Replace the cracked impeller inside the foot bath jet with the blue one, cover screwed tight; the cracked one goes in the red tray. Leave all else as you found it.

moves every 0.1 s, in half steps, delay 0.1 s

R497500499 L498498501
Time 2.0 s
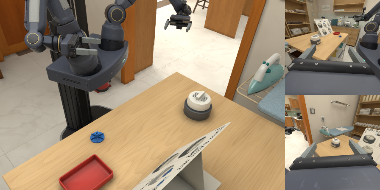C539 R461615463600507502503486401110e400555517 L550641566469507405405504532110e518578633

B501499496
B504495484
L499500498 B508491468
R500500496 L499500494 B512487455
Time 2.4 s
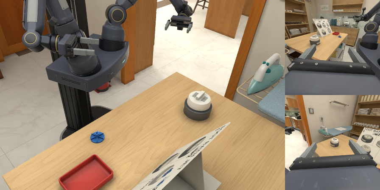C539 R459615461600507499500486401110e399555516 L551641561466507406406504535110e520578631

B515483443
B516480436
B517479430
B517479431
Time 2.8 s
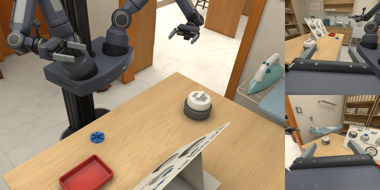C539 R444615448598507481482486403110e395556514 L552641530449507414414504551110e533578606

B516480435
B515483442
B512487454
B508490468
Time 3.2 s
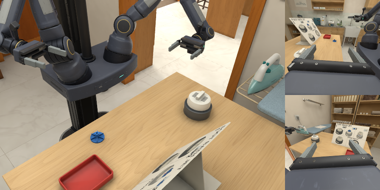C539 R425615437593507463464487407110e390556511 L547641497434507425425504566110e543578575

B504495483
hold
hold
hold
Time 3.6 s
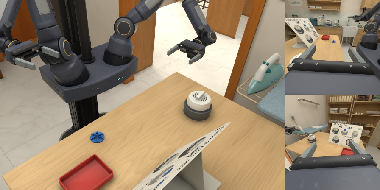C539 R420615435591507459460486409110e388556511 L545641490431507428428504570110e545578565

hold
hold
hold
L511512473508500493460
L524524443517498485460
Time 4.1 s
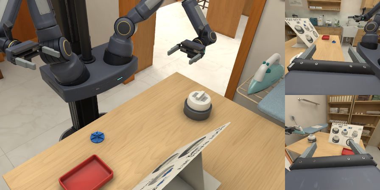C539 R420615435591507459460486409110e388556511 L545641489431508428428504569110e545578565

L528528431523498480460
L529528436526498477460
L527526445528496474473
L524522453528496474500
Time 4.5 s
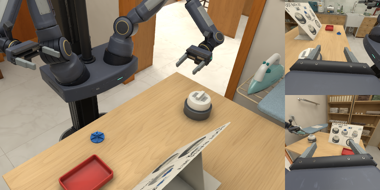C539 R421615435591507459460486409110e388556511 L551648475434531431428503570072e546579557

L521516456530496475500
L521516460530496475500
L520512465529496472500
L519510469530496475500
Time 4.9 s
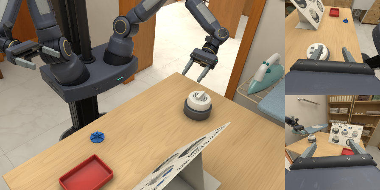C539 R420615435591507459460486409110e388556511 L556652466445557439427502568066e542576548

L518506471530496475500
L516506472530496475500
L518502473530496475500
L516498477530496475500
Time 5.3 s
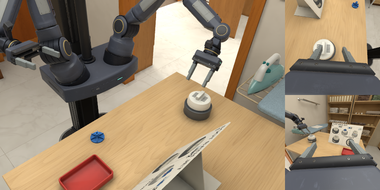C539 R420615435591507459460486409110e388556511 L561654459459578453425501567066e537573539

L514494478530496475500
L515492481530498475500
L514490485530498475500
L513484487530496475500
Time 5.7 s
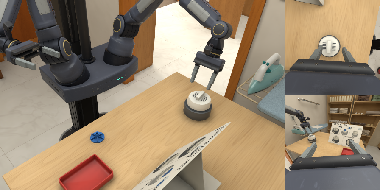C539 R420615435591507459460486409110e388556511 L564653454476593472424500565066e531573529

L510480490530496475500
L506480495528496476500
L504486501525498481500
L502494504519498485500
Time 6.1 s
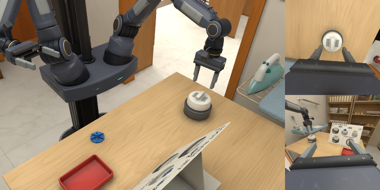C539 R420615435591507459460486409110e388556511 L567649452494600492422500563066e524573518

L501508506513498490500
L499518504
L499516504
hold
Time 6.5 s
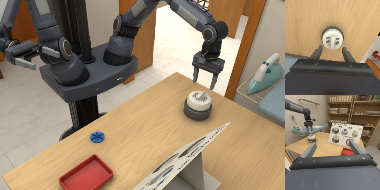C539 R420615435591507459460487409110e388556511 L567651453500600500422500562066e521574514

L499498502
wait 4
L499498502
hold
hold
L497520500
L495540496500502500500
